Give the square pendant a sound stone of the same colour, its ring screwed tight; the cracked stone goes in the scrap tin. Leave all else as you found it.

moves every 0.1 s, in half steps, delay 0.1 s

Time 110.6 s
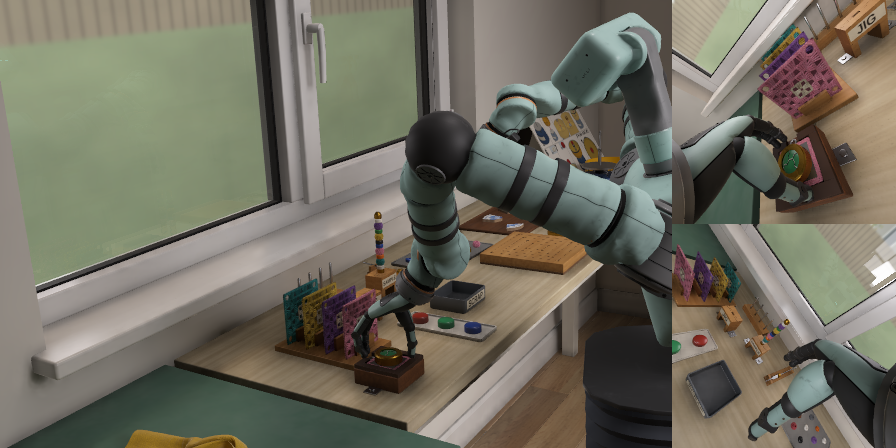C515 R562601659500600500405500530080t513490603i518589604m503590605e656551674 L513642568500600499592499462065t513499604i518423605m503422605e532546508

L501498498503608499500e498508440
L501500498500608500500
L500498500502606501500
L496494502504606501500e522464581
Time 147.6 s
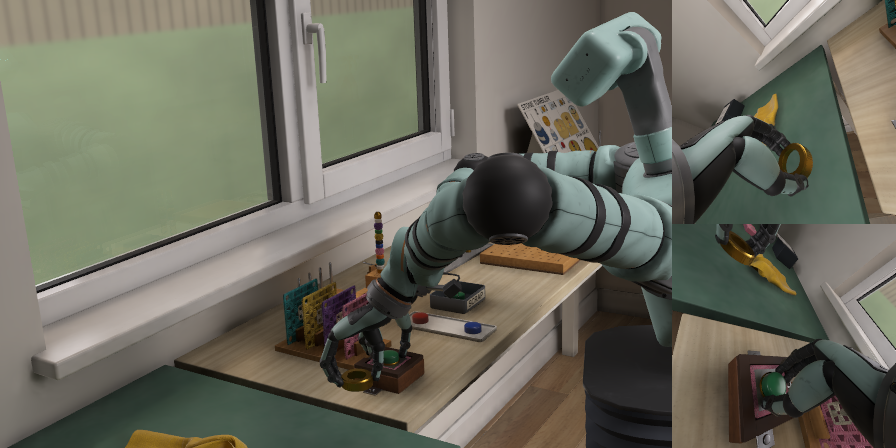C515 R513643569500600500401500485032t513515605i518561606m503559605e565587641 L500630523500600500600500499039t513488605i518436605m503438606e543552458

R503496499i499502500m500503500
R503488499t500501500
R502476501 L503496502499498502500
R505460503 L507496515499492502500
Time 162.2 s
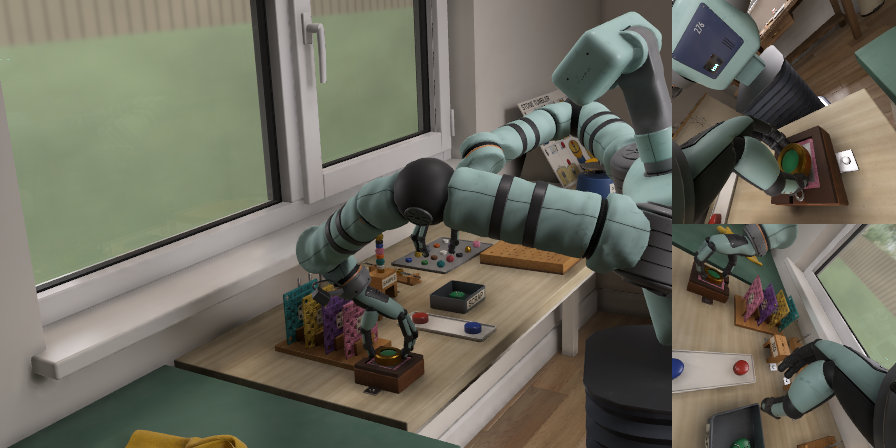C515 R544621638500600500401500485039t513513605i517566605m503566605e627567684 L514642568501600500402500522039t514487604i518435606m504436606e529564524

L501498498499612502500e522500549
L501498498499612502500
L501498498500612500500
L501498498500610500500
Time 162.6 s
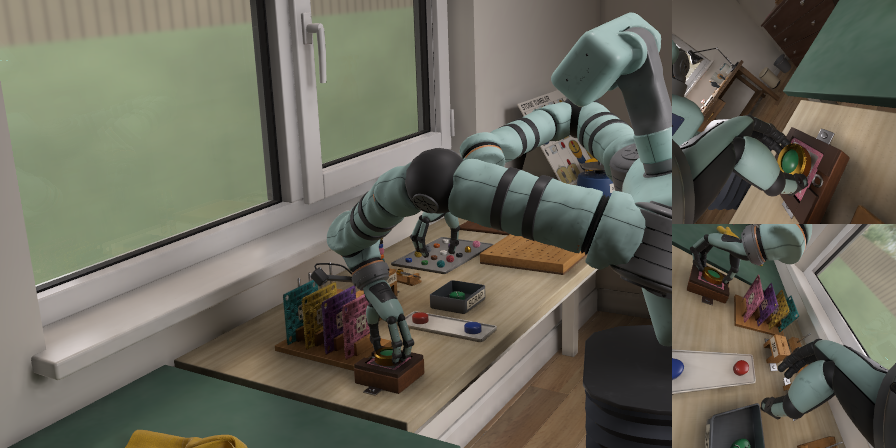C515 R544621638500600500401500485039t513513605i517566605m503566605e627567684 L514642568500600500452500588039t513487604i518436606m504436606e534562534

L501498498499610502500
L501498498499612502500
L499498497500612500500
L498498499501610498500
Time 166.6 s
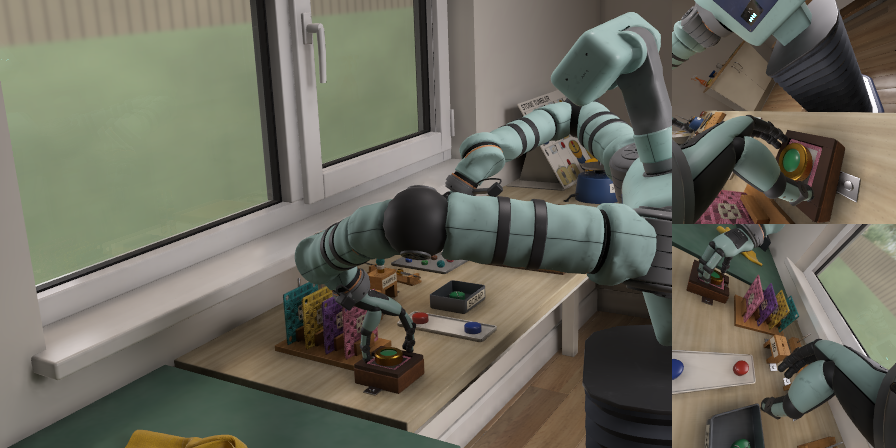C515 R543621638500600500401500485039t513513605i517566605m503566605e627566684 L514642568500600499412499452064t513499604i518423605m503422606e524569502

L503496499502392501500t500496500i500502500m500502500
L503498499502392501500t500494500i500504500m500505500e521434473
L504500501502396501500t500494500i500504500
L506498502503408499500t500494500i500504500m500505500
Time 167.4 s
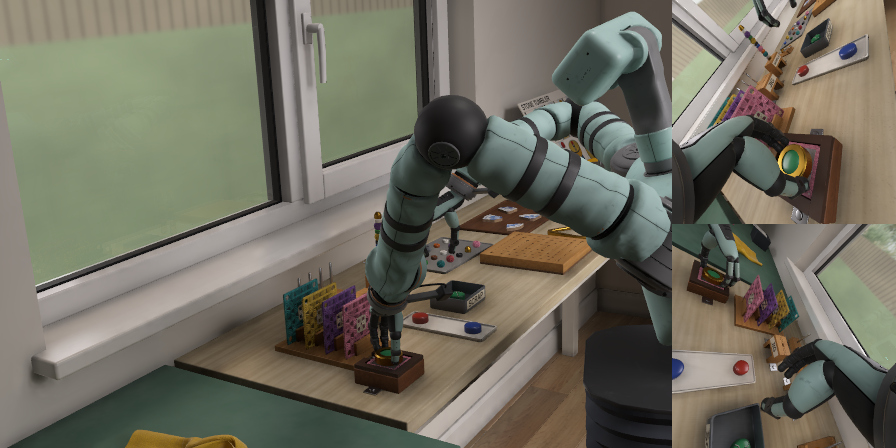C515 R544621638500600500401500485039t513513605i517566605m503566605e627567684 L514642569500600500530500405048t513490604i518430605m503431606e535540504

Li500505500m500506500
Li500505500m500506500
Li500499500m500506500
Lt501487499i499507499m500504499
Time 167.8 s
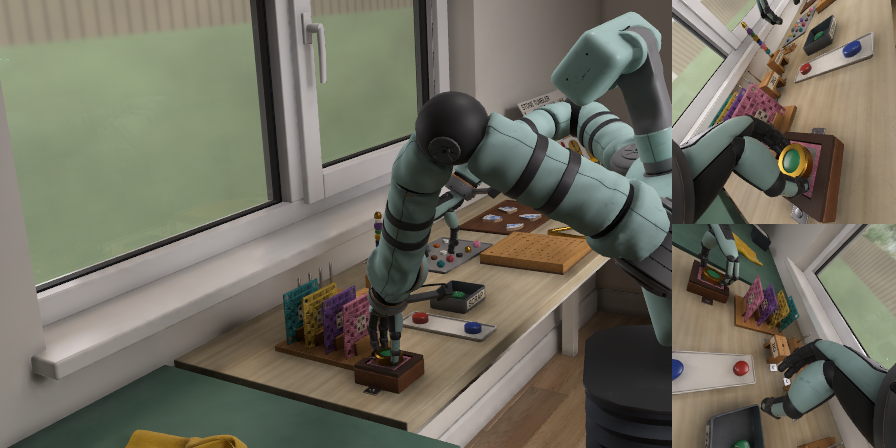C515 R543621638500600500401500485039t513513605i517566605m503566605e627567684 L513642568500600500530500405043t513491604i518435606m503437606e536540504

L504498498500516500500t502470494i499518496m501508497
L506500499501544498500t503462488i499524493m501512495
L503500499500574500500t502469492i500519495m501510496e451608410
L498498496500594500500t505465490i499521494m501513496
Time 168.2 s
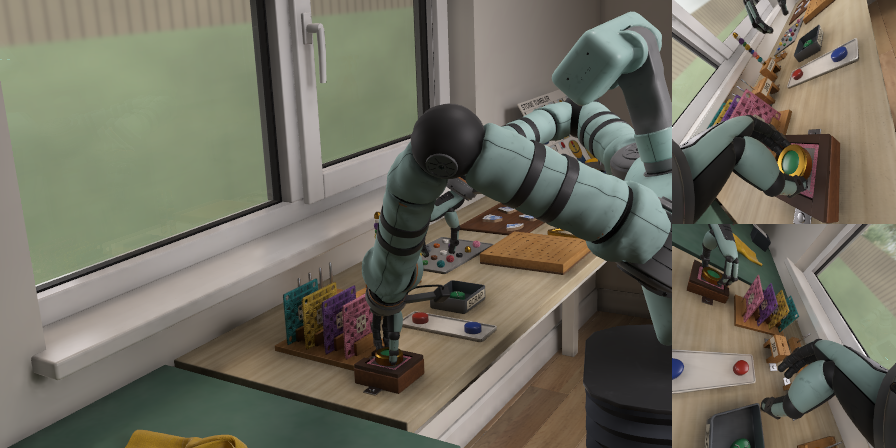C515 R544621638500600500401500485039t513513605i517566605m503566605e627567684 L514642569500600500515500401038t511489604i518438605m503438605e532546497

L499498494500604500500t505462487i499524492m501514495
L501500496501608498500t505458485i498527491m501516495
L502500497501610498500t504458484i499529490m501517494
L502498497501610498500
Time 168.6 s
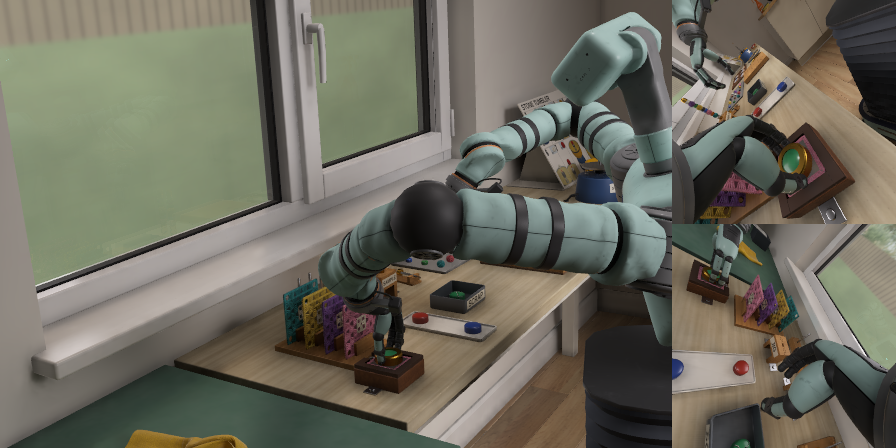C515 R544621638500600500401500485039t513513605i517566605m503566605e627567684 L514642569500600499443499418038t513487604i518437605m503438605e525566491

L502500497500610500500
L502498497500610500500e510508609
L501498496500610500500
L499498497500608500500t510459483m500518493
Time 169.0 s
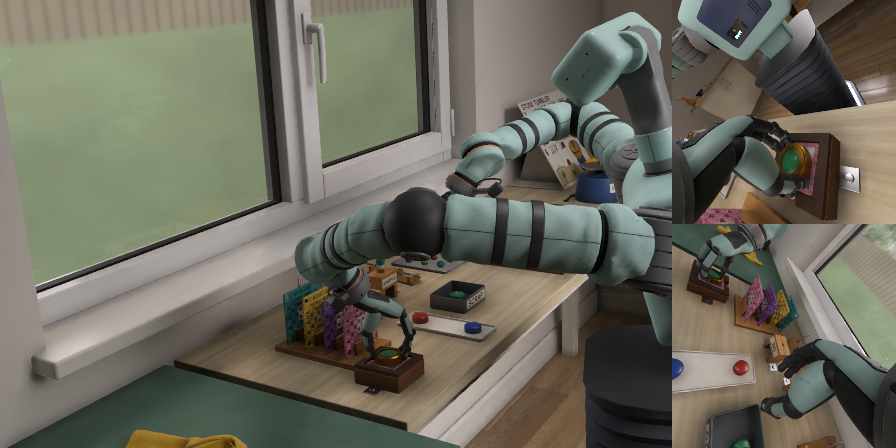C515 R544621638500600500401500485039t513513605i517566605m503566605e627566684 L514642568500600500401500487036t509487604i525439605m504437606e525571510

L501498498499608502500
L501498498499610502500
L499498497499610502500t511459483i492527489
L499498497499608502500
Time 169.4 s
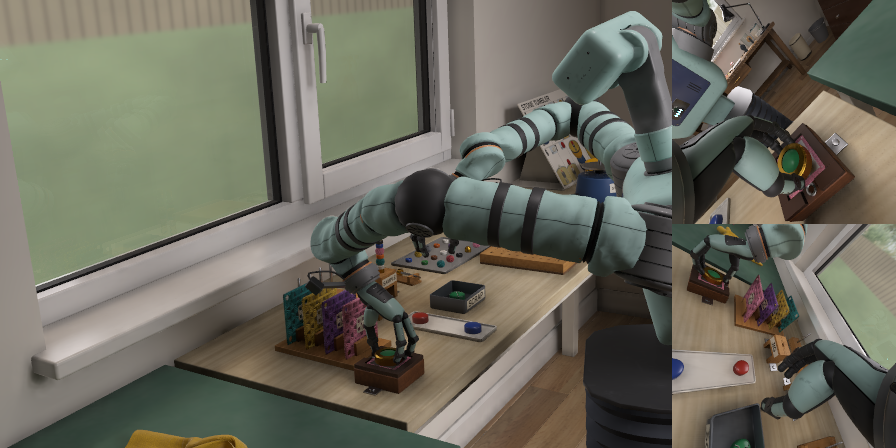C515 R544621638500600500401500485039t513513605i517566605m503566605e627566684 L514642568500600500424500565036t510487604i525439605m504438605e530568528

L499498497500610500500
L497498498500610500500
L497498498502610501500
L497498498502610501500
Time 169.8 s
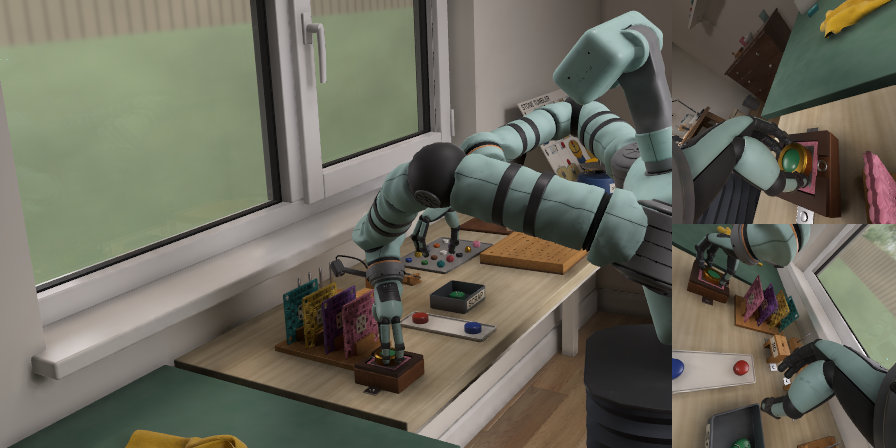C515 R544621638500600500401500485039t513513605i517566605m503566605e627566684 L514642568501600500496500600037t514487604i522438605m503438605e535560534

L497498501500610500500
L497498501500610500500
L497498501502608501500
L499498502502608501500t507457483i495528489m501516495
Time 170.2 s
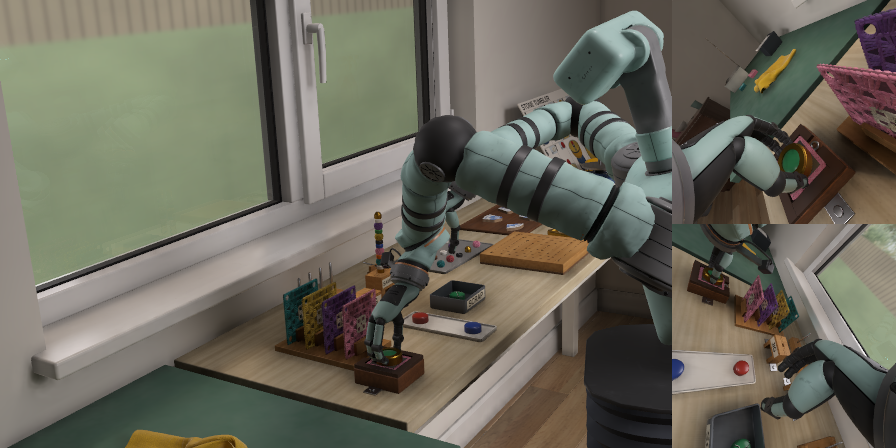C515 R544621638500600500401500485039t513513605i517566605m503566605e627566684 L514642568500600499563500577037t514488604i522438605m503439605e536550529

L501498503501610498500
L501498503501610498500
L502498501500602500500t506457482i489527488
L503498502501586498500
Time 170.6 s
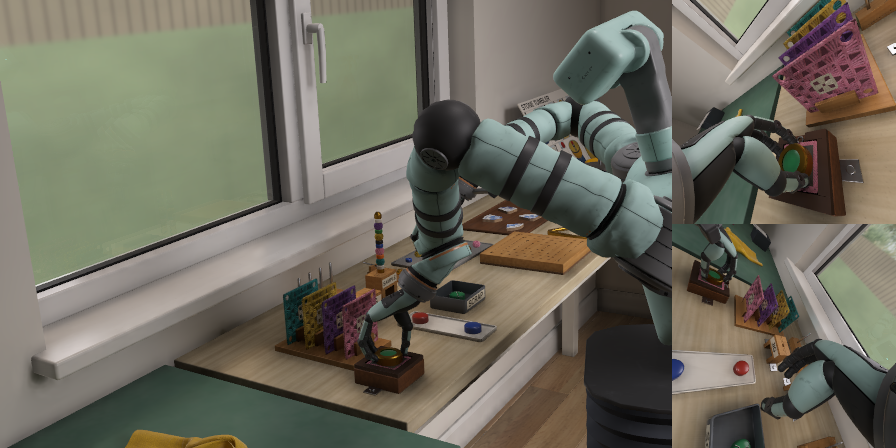C515 R544621638500600500401500485039t513513605i517566605m503566605e627566684 L513643568500600499600500496035t517488605i529443604m502440605e535544516

L504498501501560498500
L504498498503528499500i494526489
Lt497458483i496526490
Lt495458483m503514494
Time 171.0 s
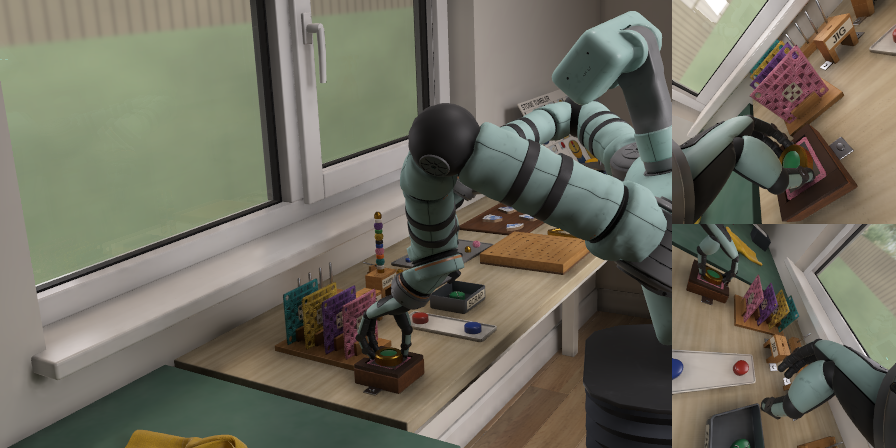C515 R543622638500600500401500485039t513513605i517566605m503566605e627566684 L513643569500600500588500453034t524487604i519440605m502441605e533544506

Lt494459484i500525491
Lt493460484i502524492
Lt497469491i502518495m501512496
Lt497489499i501506499m500504499
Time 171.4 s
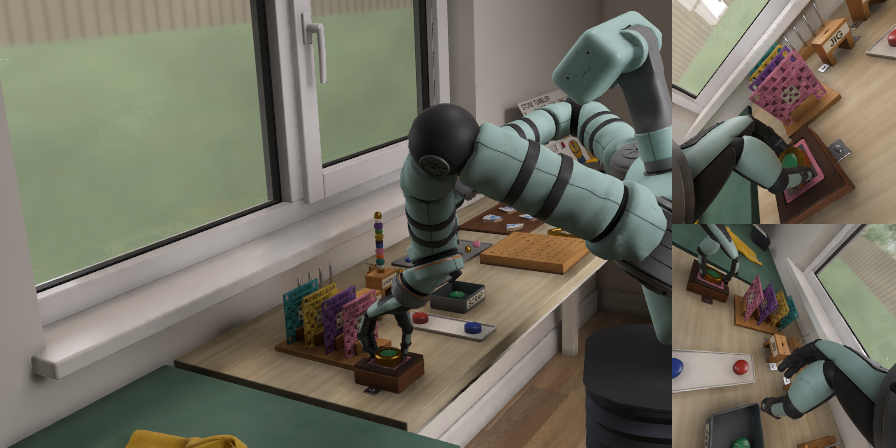C515 R544622638500600500401500485039t513513605i517566605m503566605e627566684 L513642569500600500588500452034t523486604i514440604m504439605e533544506

Lt500501500i499500500m499500500
Lt500501500i499499500m499499500
Lt499501500i499499500m500499500
Lt499502500i499499500m500498500
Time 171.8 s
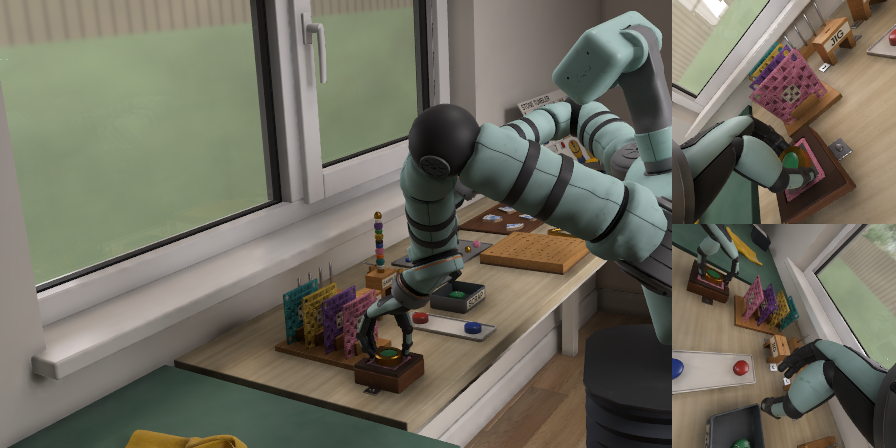C515 R544621638500600500401500485039t513513605i517566605m503566605e627566684 L513642569500600500588500452038t525488604i515437605m503438606e533544506

L503498495t497505500i499495500m500495500
Lt492508500i501489500m500492499
L502498497500500500500t491505500
Lt492501500i502496500
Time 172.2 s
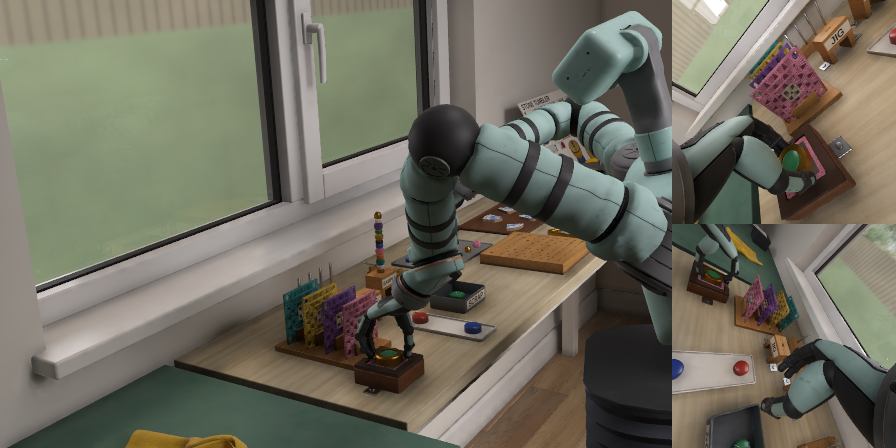C515 R543621638500600500401500485039t513513605i517566605m503566605e627566684 L513643568500600500588500453048t522493604i514432605m503432606e533544506

L503496499t495498500i503501500
L503490499
L501480498t498502500i501498500m500497500
L500462493t499507500i500493500m500493500
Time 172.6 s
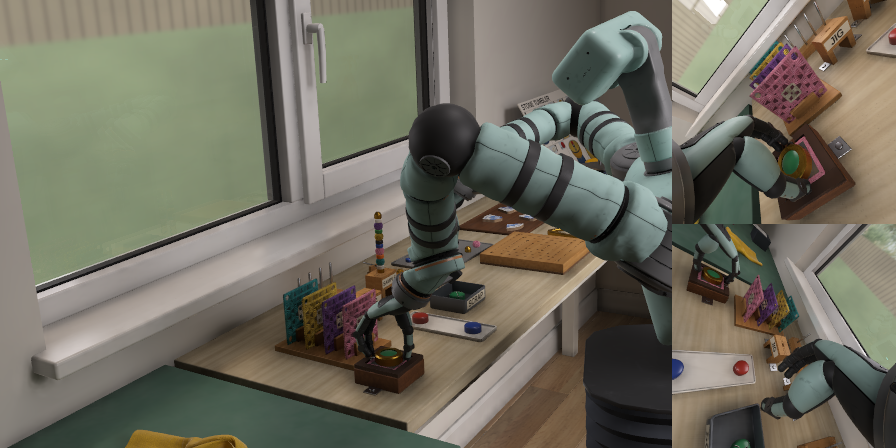C515 R543621638500600500401500485039t513513605i517566605m503566605e627566684 L513642568500600500588500452053t514494604i517428605m503429605e533544506

L503446485i500494500e512478462
L505436465t500504500e513480431
L505434440e518484408
L505436423e523492389
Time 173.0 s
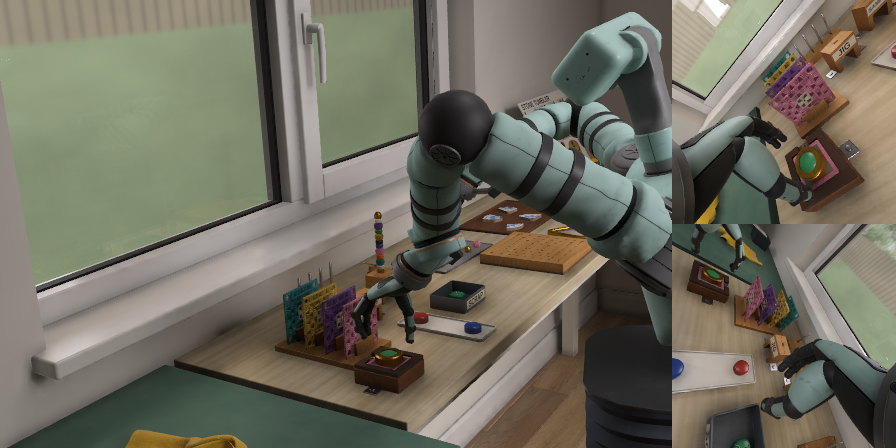C515 R544622638500600500401500485039t513513605i517566605m503566605e627567684 L514632565500600500588500452065t513500604i517422605m503422605e537539497

L505444419e524508385
L506462436e519518409
L504476456e516512445
L502488480e507506476
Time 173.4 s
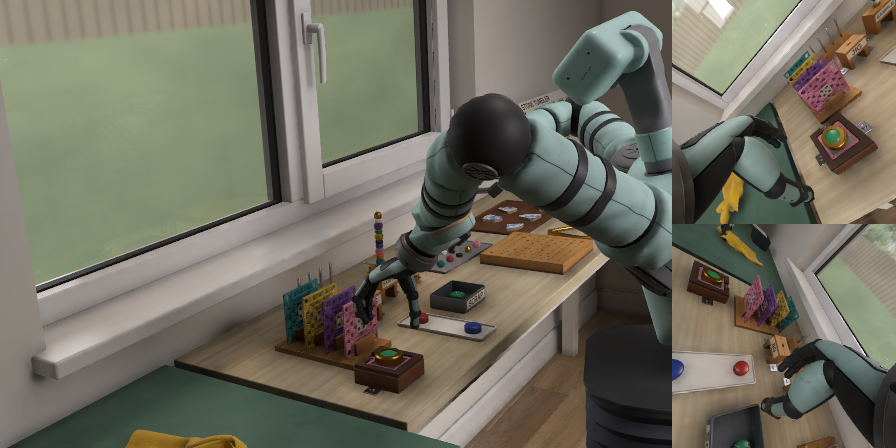C515 R544621637500600500401500485039t513513605i517566605m503566605e627566684 L515620549500600501588501452066t513500604i517422605m503422605e542539473

hold
hold
hold
hold
